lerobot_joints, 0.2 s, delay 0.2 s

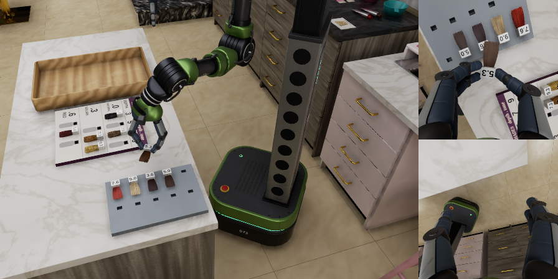R joints 2 39 51 36 -108 65, 663 -178 98, 2 1 -100, 47 -88 0, 126, tips 0 -75 146, 12 74 147, -12 74 147. L joints 77 -1 109 30 -75 112, 222 658 99, -6 28 -96, 97 24 1, 21, tips 0 19 145, 12 -19 146, -12 -20 146. Torso joints 771. Base. Camera -258 1334 845, 29 -69 -67, -92 -38 0
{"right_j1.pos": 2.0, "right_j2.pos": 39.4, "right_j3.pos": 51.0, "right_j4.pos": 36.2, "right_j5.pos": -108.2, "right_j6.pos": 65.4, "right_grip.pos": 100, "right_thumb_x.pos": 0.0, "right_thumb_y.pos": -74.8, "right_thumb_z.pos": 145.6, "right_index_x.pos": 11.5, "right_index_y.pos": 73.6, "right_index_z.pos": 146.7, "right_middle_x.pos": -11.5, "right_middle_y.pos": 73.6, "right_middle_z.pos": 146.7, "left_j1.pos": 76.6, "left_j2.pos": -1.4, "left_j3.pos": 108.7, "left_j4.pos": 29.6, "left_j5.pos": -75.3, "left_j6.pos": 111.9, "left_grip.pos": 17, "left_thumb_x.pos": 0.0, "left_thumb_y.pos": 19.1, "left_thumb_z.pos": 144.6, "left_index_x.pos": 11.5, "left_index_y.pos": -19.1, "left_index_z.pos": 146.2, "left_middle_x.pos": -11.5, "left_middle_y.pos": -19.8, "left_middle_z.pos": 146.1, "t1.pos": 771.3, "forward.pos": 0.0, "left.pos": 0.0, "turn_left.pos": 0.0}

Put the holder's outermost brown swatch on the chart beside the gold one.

{"right_j1.pos": 2.0, "right_j2.pos": 39.4, "right_j3.pos": 51.0, "right_j4.pos": 36.2, "right_j5.pos": -108.2, "right_j6.pos": 65.4, "right_grip.pos": 100, "right_thumb_x.pos": 0.0, "right_thumb_y.pos": -74.8, "right_thumb_z.pos": 145.6, "right_index_x.pos": 11.5, "right_index_y.pos": 73.6, "right_index_z.pos": 146.8, "right_middle_x.pos": -11.5, "right_middle_y.pos": 73.6, "right_middle_z.pos": 146.8, "left_j1.pos": 70.4, "left_j2.pos": 3.0, "left_j3.pos": 103.4, "left_j4.pos": 36.8, "left_j5.pos": -80.7, "left_j6.pos": 100.2, "left_grip.pos": 5, "left_thumb_x.pos": 0.0, "left_thumb_y.pos": 11.7, "left_thumb_z.pos": 142.3, "left_index_x.pos": 11.5, "left_index_y.pos": -12.1, "left_index_z.pos": 144.2, "left_middle_x.pos": -11.5, "left_middle_y.pos": -14.8, "left_middle_z.pos": 144.7, "t1.pos": 771.3, "forward.pos": -0.1, "left.pos": -0.1, "turn_left.pos": 0.0}
